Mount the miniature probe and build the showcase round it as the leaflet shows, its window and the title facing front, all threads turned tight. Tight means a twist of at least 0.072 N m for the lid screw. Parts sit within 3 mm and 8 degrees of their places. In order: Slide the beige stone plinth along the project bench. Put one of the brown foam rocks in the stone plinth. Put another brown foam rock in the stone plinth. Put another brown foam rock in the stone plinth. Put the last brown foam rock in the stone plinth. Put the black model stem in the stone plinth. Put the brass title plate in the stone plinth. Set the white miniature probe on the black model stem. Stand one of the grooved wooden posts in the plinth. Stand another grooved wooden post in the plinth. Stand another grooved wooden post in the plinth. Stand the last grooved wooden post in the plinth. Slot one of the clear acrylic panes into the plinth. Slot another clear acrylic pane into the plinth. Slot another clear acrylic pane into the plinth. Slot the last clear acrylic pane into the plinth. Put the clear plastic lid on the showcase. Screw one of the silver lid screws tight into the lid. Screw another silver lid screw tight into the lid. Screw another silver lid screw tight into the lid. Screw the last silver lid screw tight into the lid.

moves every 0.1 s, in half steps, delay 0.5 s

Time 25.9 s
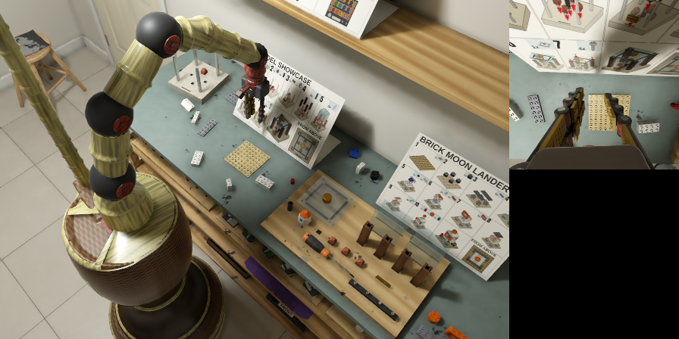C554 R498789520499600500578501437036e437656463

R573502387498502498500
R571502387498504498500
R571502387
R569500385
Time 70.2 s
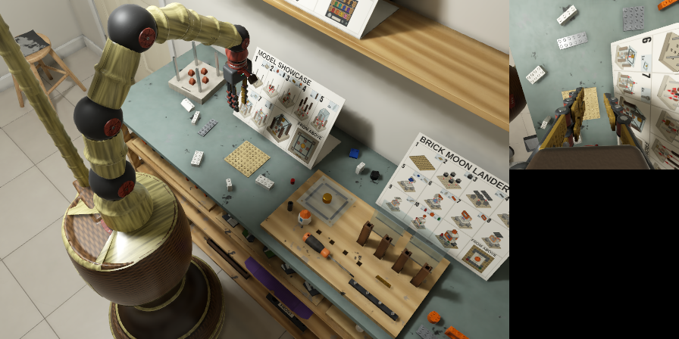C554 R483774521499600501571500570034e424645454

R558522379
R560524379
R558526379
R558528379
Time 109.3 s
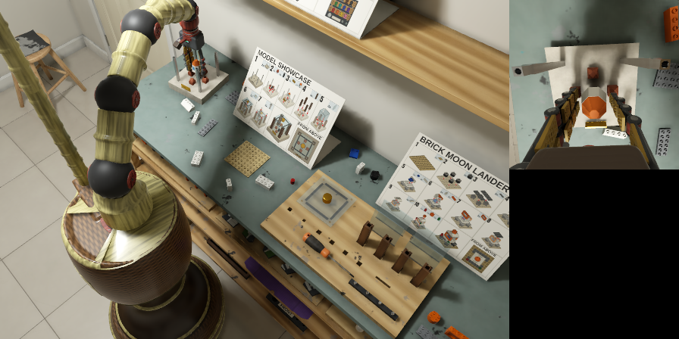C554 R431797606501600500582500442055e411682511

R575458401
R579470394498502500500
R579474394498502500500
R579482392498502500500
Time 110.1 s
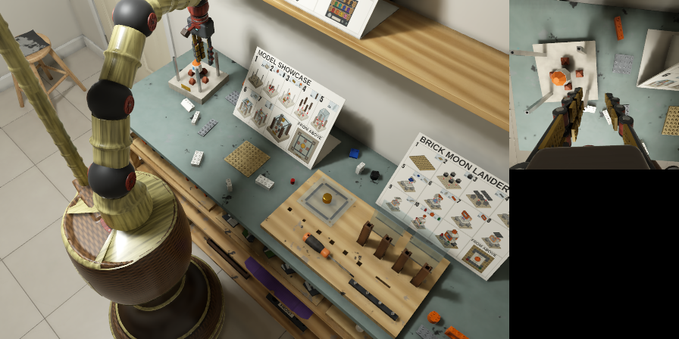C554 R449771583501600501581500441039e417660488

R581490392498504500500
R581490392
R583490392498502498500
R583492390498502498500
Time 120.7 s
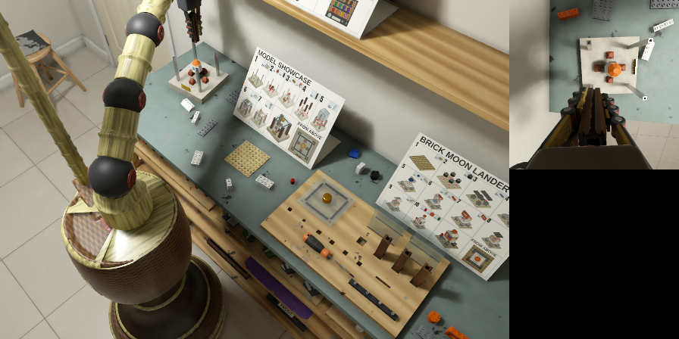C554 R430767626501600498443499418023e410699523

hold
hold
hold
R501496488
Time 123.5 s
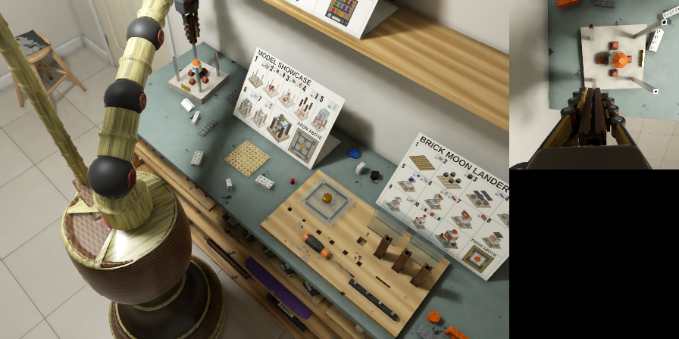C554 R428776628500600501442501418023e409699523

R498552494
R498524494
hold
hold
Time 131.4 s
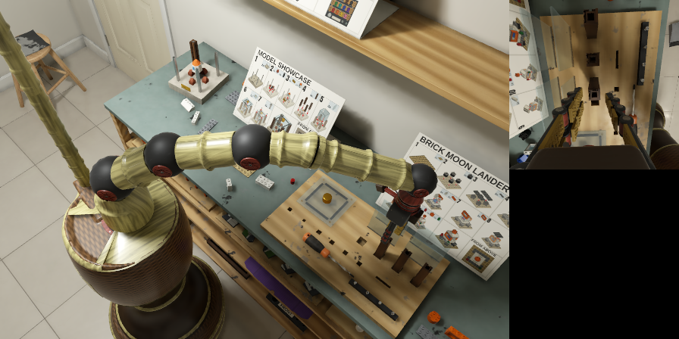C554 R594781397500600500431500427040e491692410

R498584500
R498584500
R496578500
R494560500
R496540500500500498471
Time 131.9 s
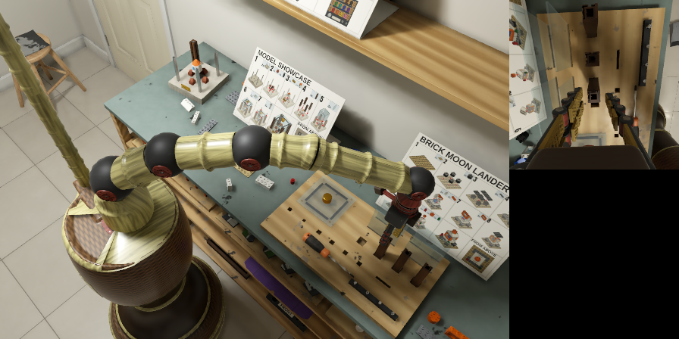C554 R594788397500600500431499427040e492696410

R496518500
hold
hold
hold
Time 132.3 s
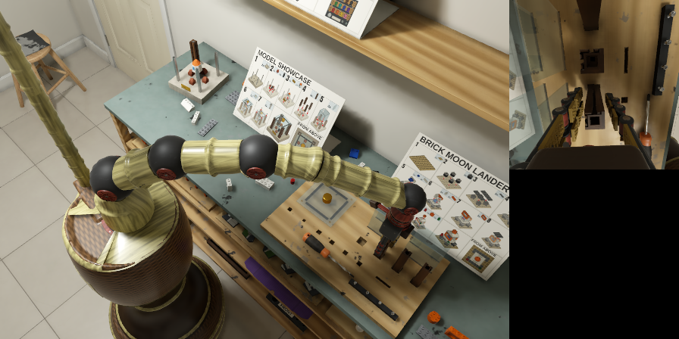C554 R594806397499600500431499427040e495704409

hold
hold
hold
R498474502
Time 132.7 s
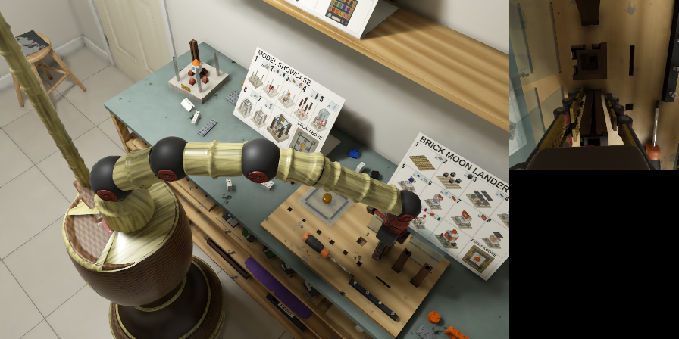C554 R594811397500600500431500427031e495705409

R494452504500498500500
R479430521500490500500
R456430542500478500500
R435438569500468500500
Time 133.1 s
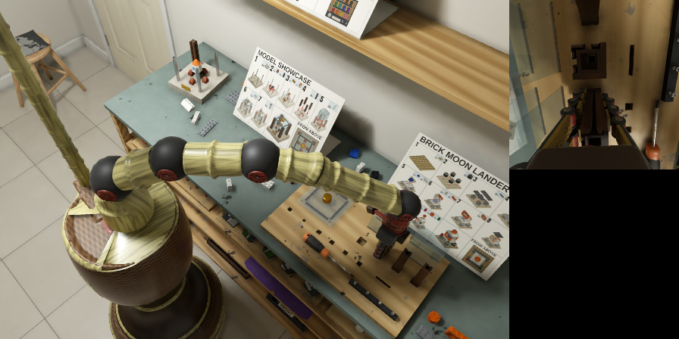C554 R594811397500600500431500427023e495705409

R416452588500462500500
R405468596500460502500
R403474598500456502500
R405480598500454502500
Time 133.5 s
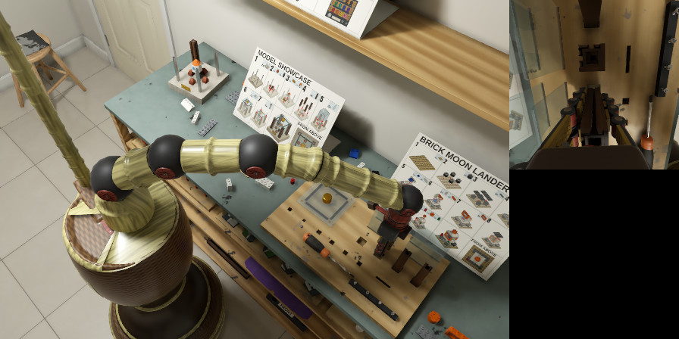C554 R592802399500600500435500424023e491694411

R405480598500454502500
R403482598502452502500
R403484600502450502500
R405486600500448502500
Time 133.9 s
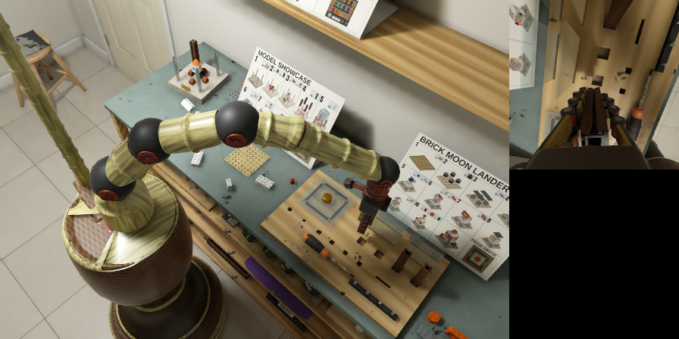C554 R575793418501600499458500409023e477675421

R407486602500448502500
R407488602502446502500
R407488602502446502500
R407488602500446502500
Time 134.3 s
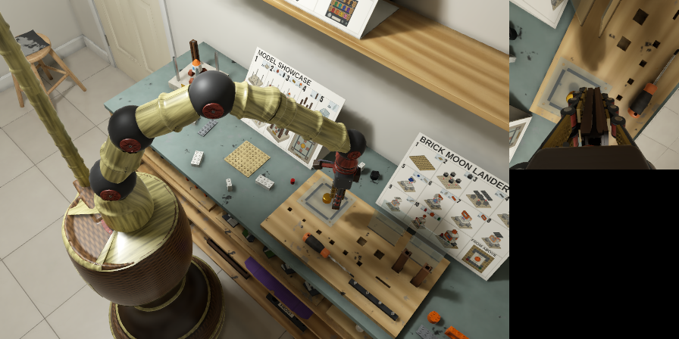C554 R555790438501600499491500400023e463663430

R409488604500444502500
R409490604502444502500
R411490604502444502500
R411488604502442502500
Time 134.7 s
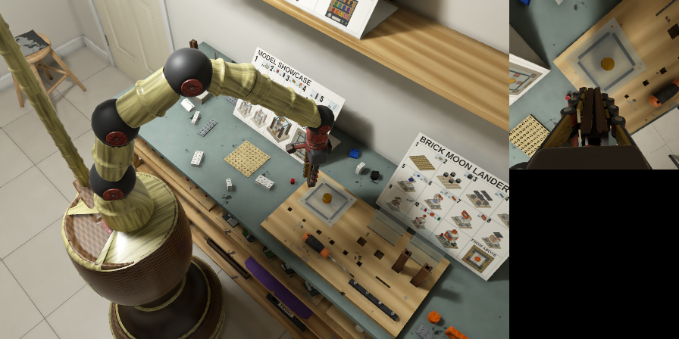C554 R536788459501600500529499404023e451656438

R413488604502442502500
R413490606502444502500
R415490606502444502500
R417488608500444502500
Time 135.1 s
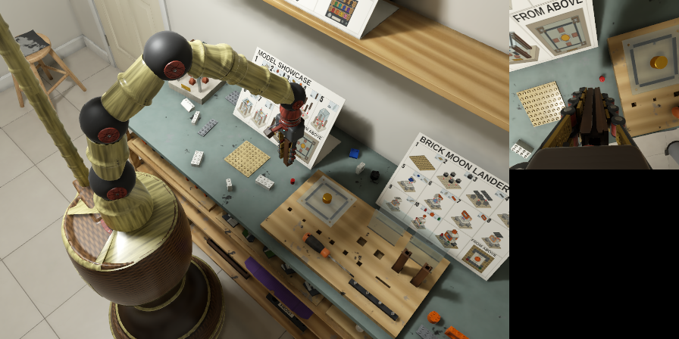C554 R518786481501600499563499423023e440652446

R419486608502444502500
R419486608502444502500
R421486608502444502500
R423486611502446502500
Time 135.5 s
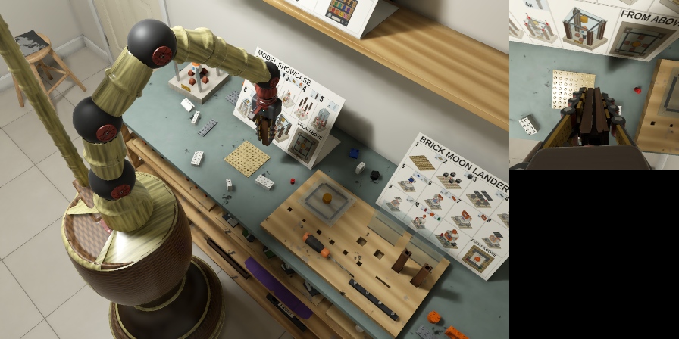C554 R500784503501600500589499454023e432650453

R425484613502448502500
R427484613502448502500
R429484615502448502500
R430482617502450502500
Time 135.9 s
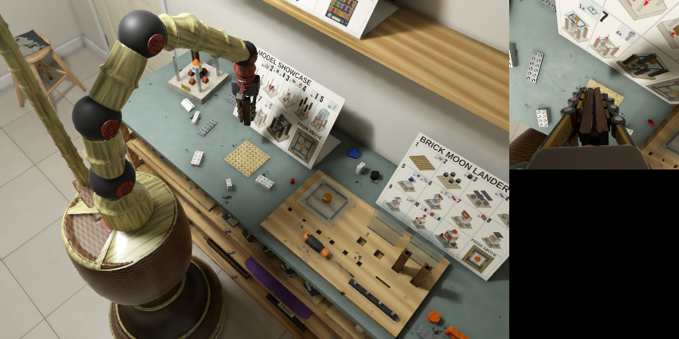C554 R483782525501600499600499493023e426651462

R432480617502452502500
R438476619504454500500
R442476619502456500500
R450472622502458500500
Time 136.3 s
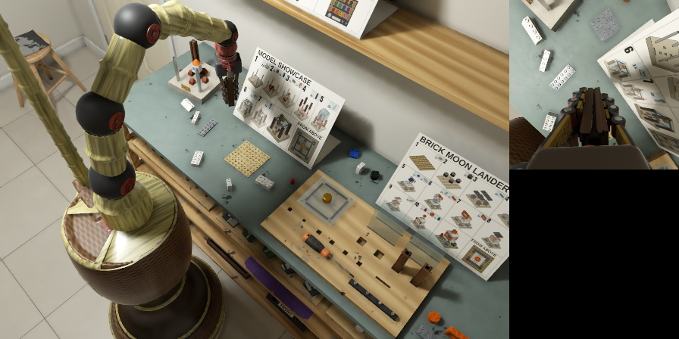C554 R467780549500600499595500530023e421654474

R460470624502462502500
R476466625504468502500
R493466618504474500500
R512470593502486500500
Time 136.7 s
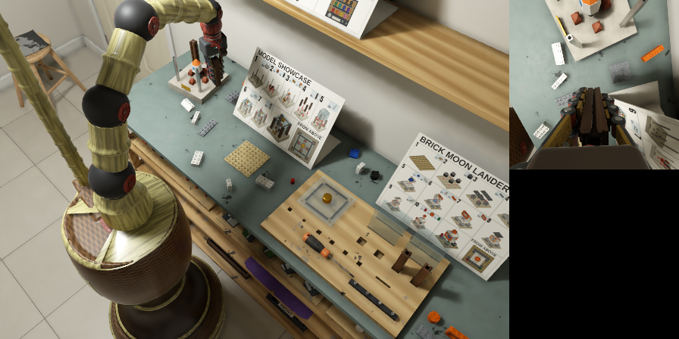C554 R454776574500600499579500561023e418661488

R521480563
R521494531
R512502509504500500500
R502502498
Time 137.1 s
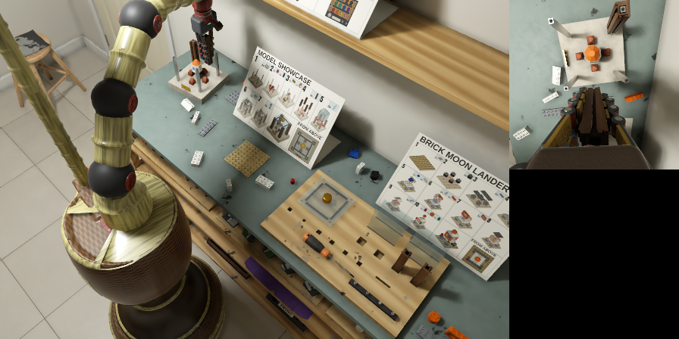C554 R447770600500600499561501579023e417674505

hold
hold
hold
hold
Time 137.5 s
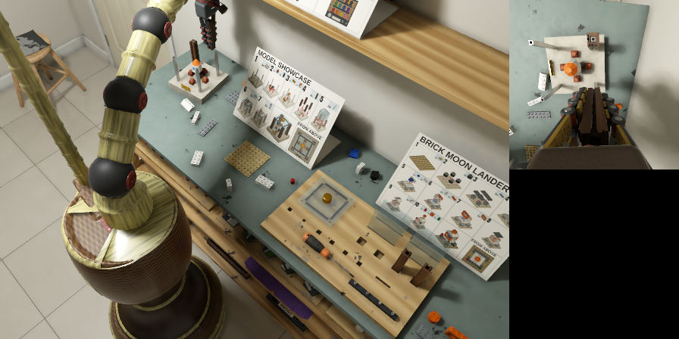C554 R450768612500600499558501582023e420684512

hold
R500494492
R502496490
hold
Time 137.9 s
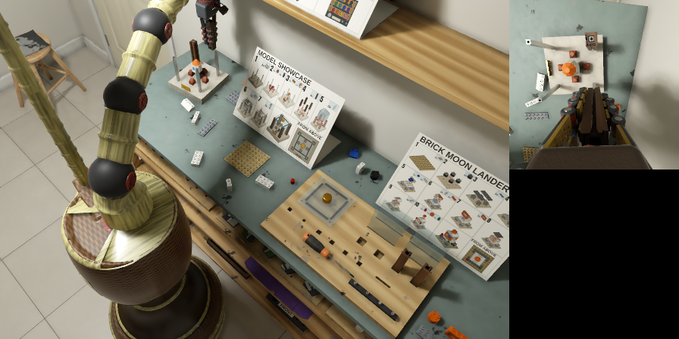C554 R450768612500600500558500582023e420684512

R502496494
hold
hold
R507498488500500498500
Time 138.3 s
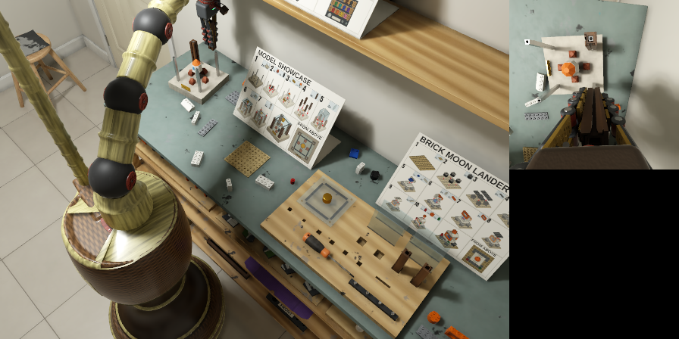C554 R451768612500600500558500582023e420683511

R515500483
R515502485
R511502488
R504506494
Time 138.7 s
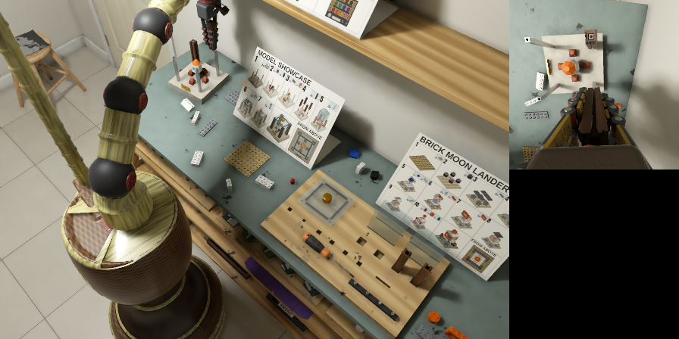C554 R451768612500600500558500582023e420683511

R500506496
R498508496
R498510496
hold
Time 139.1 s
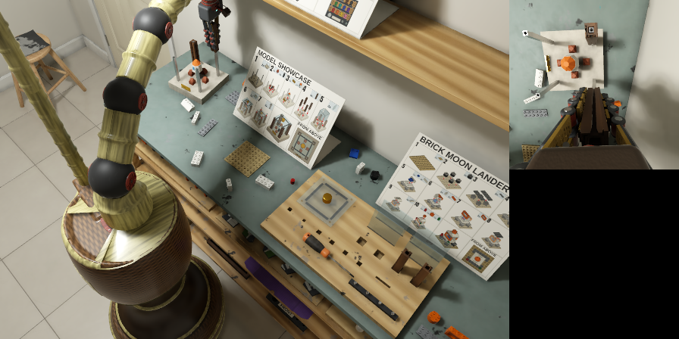C554 R454769610500600500558500582023e421682510

hold
R500496496
hold
R500502496
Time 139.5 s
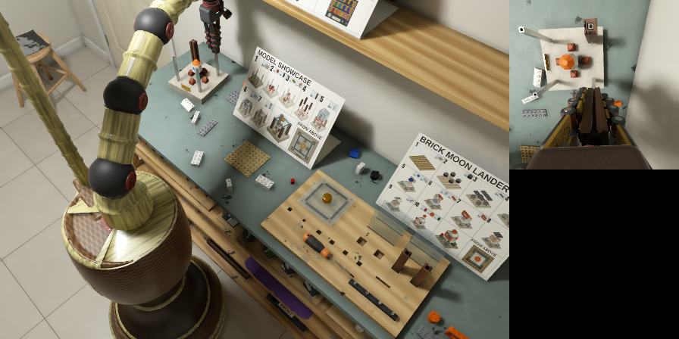C554 R454772610500600500558500582023e421683510

R498522496
R498550496
R500574496
R500584496
R500586496
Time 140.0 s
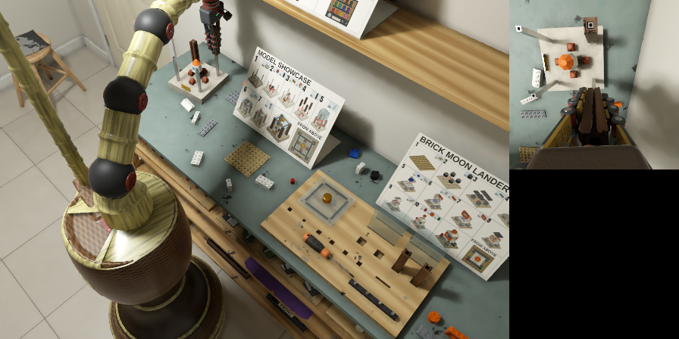C554 R454773610500600500558500582023e421683510

R500584496
R500568496
R500550496
R500524496
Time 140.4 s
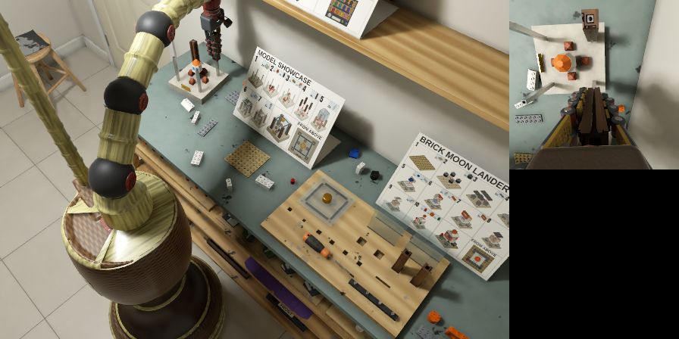C554 R454785610500600500558500582023e422688513

R500506496
hold
hold
R500500496500500498512
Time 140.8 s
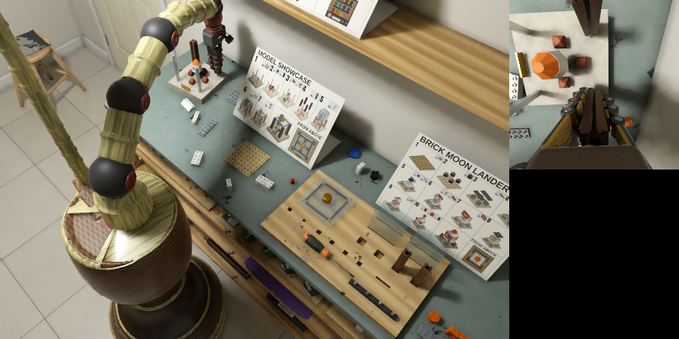C554 R454802610500600500558500582023e423695515

hold
hold
R500500496500500500500
hold
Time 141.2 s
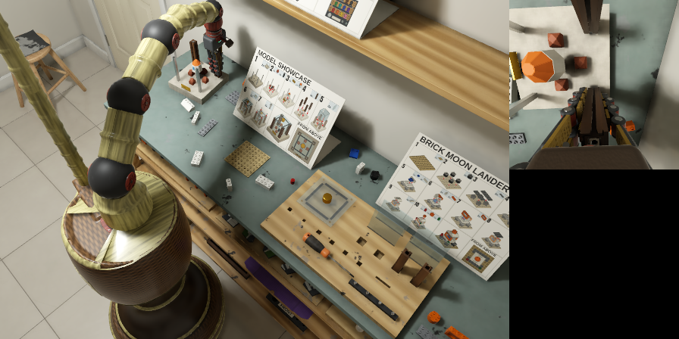C554 R454803610500600500558500582023e423695516

hold
hold
hold
hold
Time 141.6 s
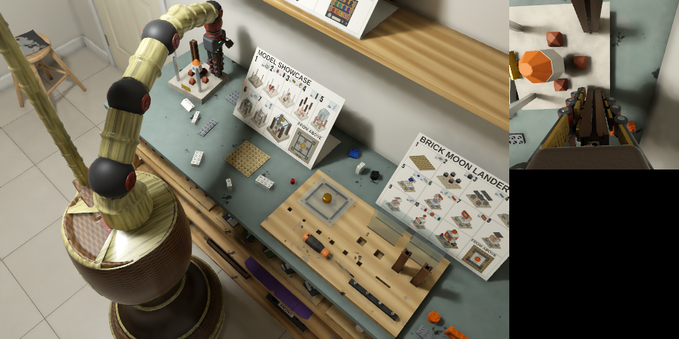C554 R454804610501600500558500582035e423695516

hold
R500476496
R500454496
R500420496
R498398496
R498382498
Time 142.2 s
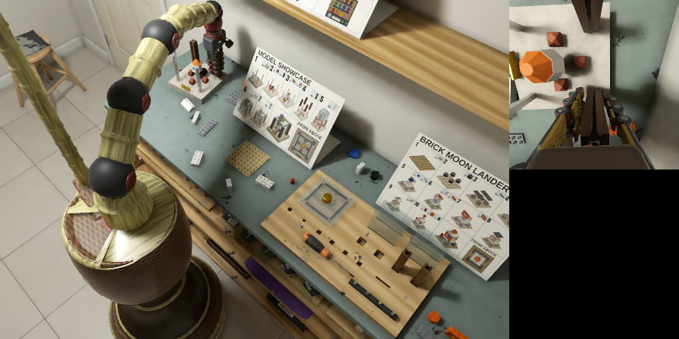C554 R454804610501600500558500582035e423695516

R494386494
R475410473
R452438448
R437460431
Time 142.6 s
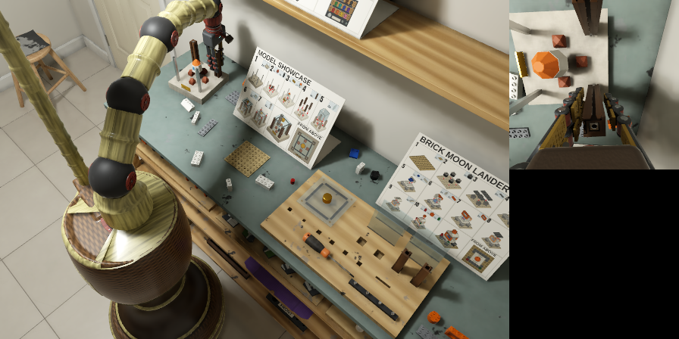C554 R454793609501600500558499582035e422688513

R435472429
R447484441
R464490458
R479494475
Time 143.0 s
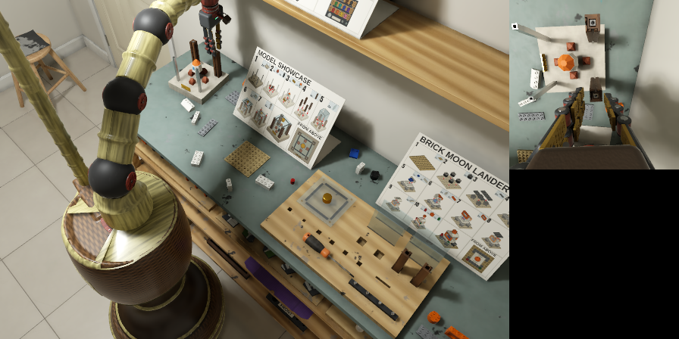C554 R451773606501600500558499582035e418676506

R489496485
R494496490
hold
hold
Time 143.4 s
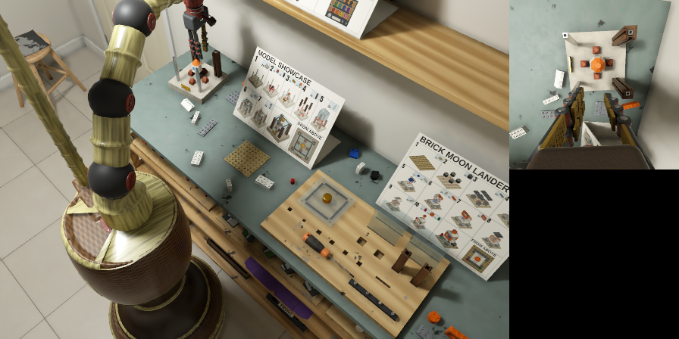C554 R439768594501600501558498582035e412665496

hold
hold
B502492500
B504478500
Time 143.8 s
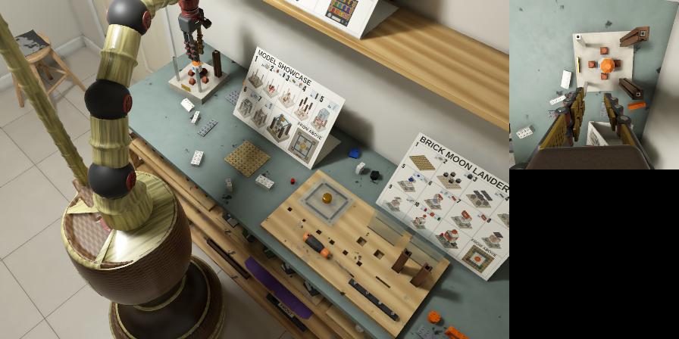C554 R437768591501600500558499582035e411663494

B506462501
B508451501
B510445500
B510444500
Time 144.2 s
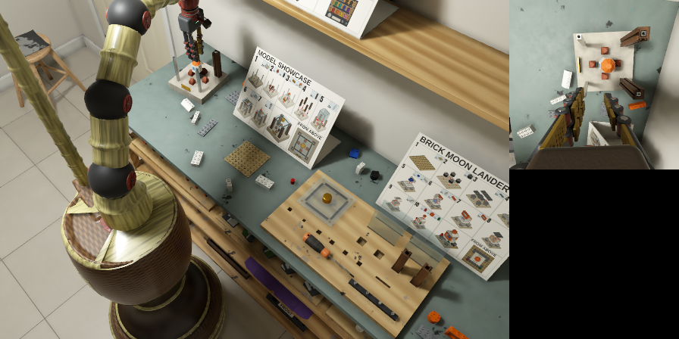C554 R437768591501600500558499582035e412663494

B509449500
B507459500
B505474500
hold
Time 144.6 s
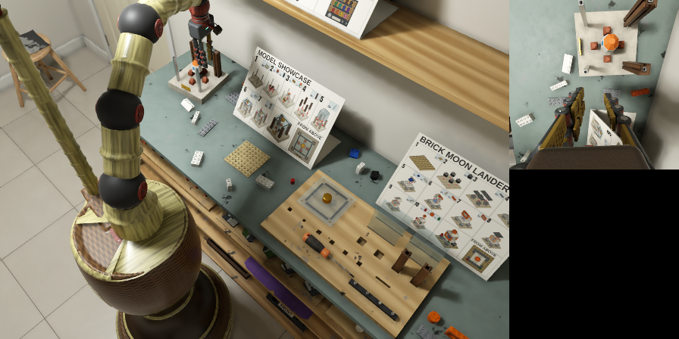C554 R452768577501600500558499582035e426663480

hold
hold
hold
hold
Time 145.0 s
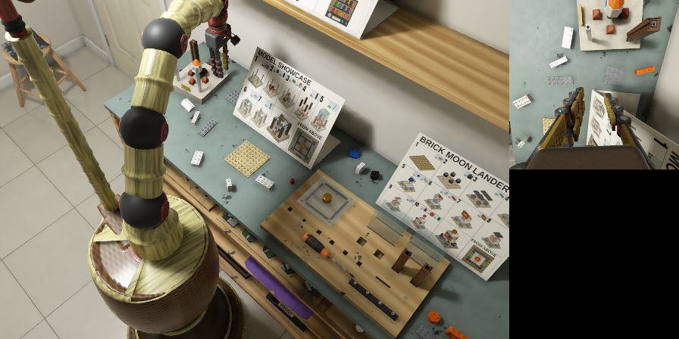C554 R464768566500600500557500582035e438664470

hold
hold
hold
hold
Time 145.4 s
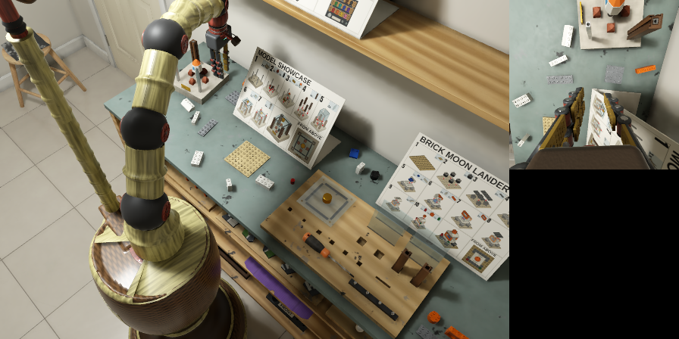C554 R463769567501600500557500582035e438663469

hold
R512494465500506500505
R527492431500510500500
R545488400502516500500
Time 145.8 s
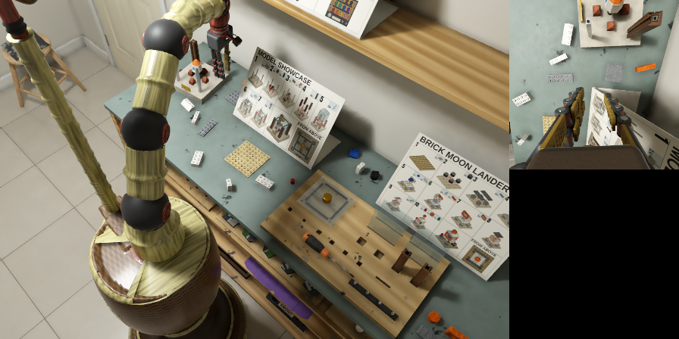C554 R464768566501600500557500582035e438663469

R557488389500520500500
R567492385500524500500
R571496387498524500500
R571496389498526500500
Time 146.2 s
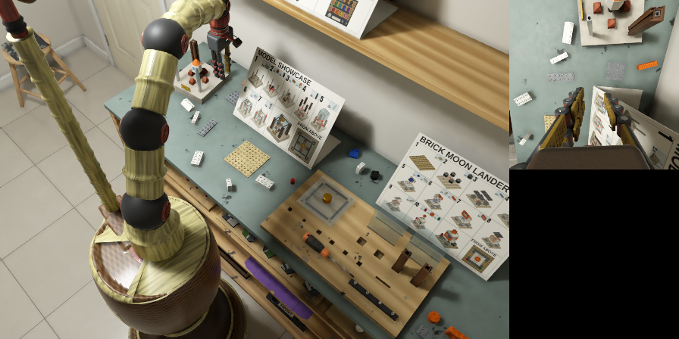C554 R466768560501600500560500580035e439660464

R573496387498526500500
R575494389498528500500
R577494389498528500500
R577496391498530500500
